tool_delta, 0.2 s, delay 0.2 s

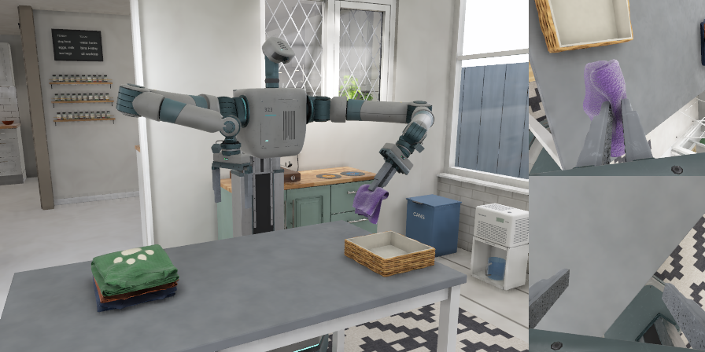R -114 355 1401, 0 100 0, -79 0 61, 128. L 388 336 1469, -61 75 -27, -68 -67 -30, 13. Base. Camera 517, 0 19 98, 100 1 0

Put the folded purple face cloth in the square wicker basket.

L565519514501500500494 B500500500
